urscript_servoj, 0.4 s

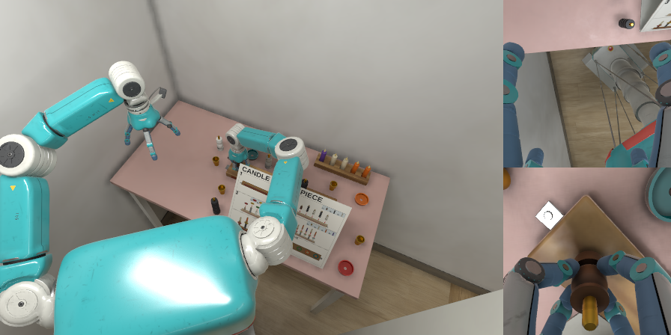R joints 70 47 -89 70 90 -65 167, 532 -297 64, -1 0 -100, -63 -78 0, 24, tips 0 -18 122, 21 0 122, 0 19 123, -17 0 123. L joints 117 23 -69 67 -66 104 -17, 419 -23 485, 0 0 -100, 0 -100 0, 126, tips 0 73 123, 73 0 123, 0 -73 123, -73 0 123. Torso joints 545. Base. Camera -189 -175 1177, 53 -13 -84, -24 -97 0
servoj([1.2241, 0.8221, -1.5513, 1.2302, 1.5791, -1.1356, 2.9061]) # right
rq_move(206) # right
set_thumb([0.000, -0.018, 0.122]) # right
set_index([0.021, 0.000, 0.122]) # right
set_middle([0.000, 0.019, 0.123]) # right
set_ring([-0.017, 0.000, 0.123]) # right
servoj([2.0462, 0.4048, -1.2084, 1.1703, -1.1483, 1.8168, -0.2890]) # left
rq_move(0) # left
set_thumb([0.000, 0.073, 0.123]) # left
set_index([0.073, 0.000, 0.123]) # left
set_middle([0.000, -0.073, 0.123]) # left
set_ring([-0.073, 0.000, 0.123]) # left
set_torso([0.545])
set_base([0.000, 0.000, 0.0000])

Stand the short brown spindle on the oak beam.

servoj([1.2202, 0.8327, -1.5360, 1.2411, 1.5712, -1.1415, 2.6032]) # right
rq_move(187) # right
set_thumb([0.000, -0.024, 0.123]) # right
set_index([0.025, 0.000, 0.123]) # right
set_middle([0.000, 0.024, 0.123]) # right
set_ring([-0.023, 0.000, 0.124]) # right
set_base([0.000, 0.000, 0.0002])
